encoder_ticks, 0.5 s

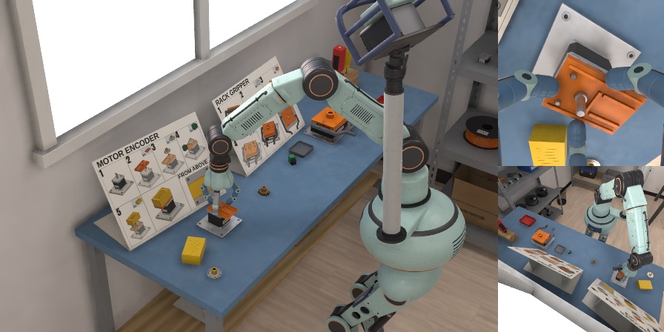R joints -39 38 86 -6 50 -135, 433 358 78, 1 1 -100, -100 4 -1, 50, tips 0 -30 138, 32 13 141, -32 14 141. Torso joints 283. Base. Camera -603 1759 1479, 45 -68 -58, -83 -56 1
1607,2484,3025,1977,2612,509,50,0,-30,138,32,13,141,-32,14,141,283,0,0,2048

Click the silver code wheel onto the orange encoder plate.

1607,2485,3026,1977,2610,509,74,0,-44,147,39,23,147,-39,22,147,283,0,0,2048
